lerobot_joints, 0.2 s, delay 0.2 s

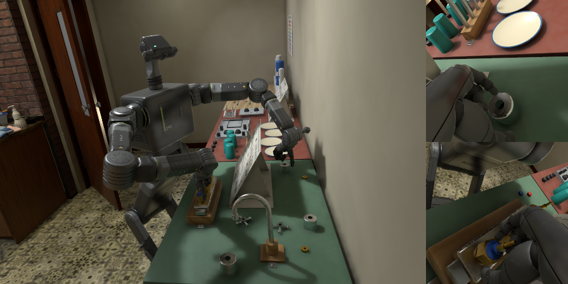R joints 76 46 -97 113 112 -70 -84, 278 -118 111, 0 1 -100, -79 61 0, 28, tips 14 16 124, 15 77 125, 7 41 73, -10 40 64, -21 39 58. L joints 90 37 -126 73 -84 93 10, 442 383 63, 9 17 -98, 88 -47 0, 40, tips 15 -9 124, 15 -85 125, 6 -44 74, -10 -40 66, -21 -39 60. Torso joints 373. Base. Camera 978 -912 747, -57 74 -36, 81 57 -11
{"right_j1.pos": 76.5, "right_j2.pos": 45.5, "right_j3.pos": -97.4, "right_j4.pos": 113.2, "right_j5.pos": 111.7, "right_j6.pos": -69.5, "right_j7.pos": -83.6, "right_grip.pos": 29, "right_thumb_x.pos": 14.4, "right_thumb_y.pos": 16.4, "right_thumb_z.pos": 123.9, "right_index_x.pos": 15.1, "right_index_y.pos": 77.4, "right_index_z.pos": 125.1, "right_middle_x.pos": 6.5, "right_middle_y.pos": 41.0, "right_middle_z.pos": 73.1, "right_ring_x.pos": -10.0, "right_ring_y.pos": 40.4, "right_ring_z.pos": 63.9, "right_little_x.pos": -21.2, "right_little_y.pos": 38.8, "right_little_z.pos": 58.4, "left_j1.pos": 89.9, "left_j2.pos": 36.5, "left_j3.pos": -126.4, "left_j4.pos": 72.8, "left_j5.pos": -84.2, "left_j6.pos": 93.2, "left_j7.pos": 10.3, "left_grip.pos": 42, "left_thumb_x.pos": 15.0, "left_thumb_y.pos": -9.1, "left_thumb_z.pos": 124.2, "left_index_x.pos": 15.3, "left_index_y.pos": -84.7, "left_index_z.pos": 125.3, "left_middle_x.pos": 6.5, "left_middle_y.pos": -43.6, "left_middle_z.pos": 74.0, "left_ring_x.pos": -9.5, "left_ring_y.pos": -39.9, "left_ring_z.pos": 66.4, "left_little_x.pos": -20.9, "left_little_y.pos": -38.7, "left_little_z.pos": 59.8, "t1.pos": 373.4, "forward.pos": 0.0, "left.pos": 0.0, "turn_left.pos": 0.0}

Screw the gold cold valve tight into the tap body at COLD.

{"right_j1.pos": 80.1, "right_j2.pos": 29.6, "right_j3.pos": -102.5, "right_j4.pos": 107.0, "right_j5.pos": 110.0, "right_j6.pos": -91.8, "right_j7.pos": -116.3, "right_grip.pos": 31, "right_thumb_x.pos": 14.5, "right_thumb_y.pos": 15.9, "right_thumb_z.pos": 123.9, "right_index_x.pos": 15.1, "right_index_y.pos": 77.2, "right_index_z.pos": 125.1, "right_middle_x.pos": 5.5, "right_middle_y.pos": 45.8, "right_middle_z.pos": 83.3, "right_ring_x.pos": -10.0, "right_ring_y.pos": 40.4, "right_ring_z.pos": 65.9, "right_little_x.pos": -21.0, "right_little_y.pos": 38.9, "right_little_z.pos": 59.3, "left_j1.pos": 89.8, "left_j2.pos": 36.4, "left_j3.pos": -126.3, "left_j4.pos": 72.5, "left_j5.pos": -84.2, "left_j6.pos": 93.2, "left_j7.pos": 10.2, "left_grip.pos": 42, "left_thumb_x.pos": 15.1, "left_thumb_y.pos": -8.8, "left_thumb_z.pos": 124.2, "left_index_x.pos": 15.3, "left_index_y.pos": -84.8, "left_index_z.pos": 125.3, "left_middle_x.pos": 6.5, "left_middle_y.pos": -43.5, "left_middle_z.pos": 73.3, "left_ring_x.pos": -9.5, "left_ring_y.pos": -40.0, "left_ring_z.pos": 66.4, "left_little_x.pos": -20.7, "left_little_y.pos": -38.6, "left_little_z.pos": 59.9, "t1.pos": 374.2, "forward.pos": -0.2, "left.pos": 0.0, "turn_left.pos": 0.0}
